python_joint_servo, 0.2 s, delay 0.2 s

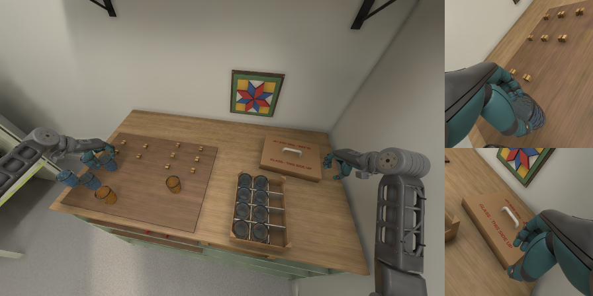R joints 40 19 -4 83 33 -87 -19, 665 -300 1035, 0 0 -100, 92 40 0, 34, tips 15 22 124, 23 71 125, 6 71 125, -10 41 67. L joints 47 72 -52 55 113 -58 -58, 542 638 963, -1 0 -100, -89 45 1, 46, tips 15 -15 125, 24 -76 125, 6 -76 125, -10 -40 61. Torso joints 414. Base. Camera 235 18 1574, 62 16 -76, 24 -97 0
right.servo_j([0.695, 0.336, -0.072, 1.442, 0.584, -1.511, -0.328])
right.gripper.move(0.034)
right.move_thumb(0.015, 0.022, 0.124)
right.move_index(0.023, 0.071, 0.125)
right.move_middle(0.006, 0.071, 0.125)
right.move_ring(-0.010, 0.041, 0.067)
left.servo_j([0.829, 1.260, -0.901, 0.967, 1.965, -1.021, -1.021])
left.gripper.move(0.046)
left.move_thumb(0.015, -0.015, 0.125)
left.move_index(0.024, -0.076, 0.125)
left.move_middle(0.006, -0.076, 0.125)
left.move_ring(-0.010, -0.040, 0.061)
torso.move(0.414)
base.move(0.000, 0.000, 0.000)

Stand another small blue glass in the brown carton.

right.servo_j([0.696, 0.336, -0.072, 1.441, 0.584, -1.511, -0.328])
left.servo_j([0.785, 1.444, -0.902, 1.406, 1.895, -0.919, -0.694])
left.gripper.move(0.032)
left.move_thumb(0.016, -0.029, 0.123)
left.move_index(0.023, -0.068, 0.124)
left.move_middle(0.006, -0.068, 0.123)
left.move_ring(-0.010, -0.041, 0.057)
